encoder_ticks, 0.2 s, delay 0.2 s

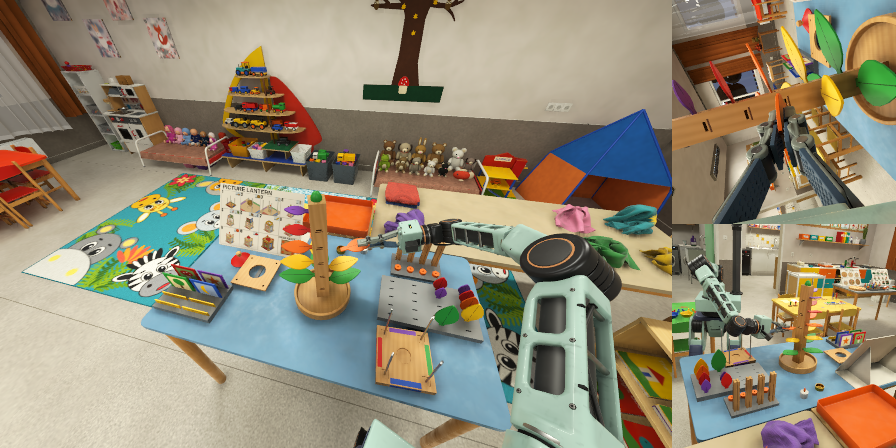R joints 6 73 38 67 38 78 -36, 491 379 262, -51 83 -21, 14 -16 -98, 3. Torso joints 388. Base. Camera -7 179 794, 65 40 -64, 52 -85 0
2117,2874,2476,2809,2476,2940,1638,3,388,0,0,2048

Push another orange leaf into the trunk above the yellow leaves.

2106,2864,2487,2865,2488,2886,1619,0,388,0,0,2048
